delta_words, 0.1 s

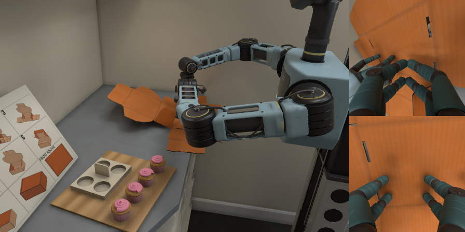R 71 586 1233, 0 100 0, -18 0 -98, 60, tips 19 -39 131, 19 38 131, -19 38 131, -19 -36 131. L 64 549 1111, 3 80 60, -39 56 -73, 0, tips 19 7 130, 19 -6 130, -19 -9 130, -19 4 130. Base. Camera 1463, 1 45 89, 100 -3 0

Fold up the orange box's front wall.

R right 1 down 7 away 1 tipaway 0 open 5t500499500i500505500m500498500r500498500 L right 33 up 12 near 11 tipnear 2 cw 5 tipleft 2 open 33t500523502i500477502m500480502r500523502 B500500500
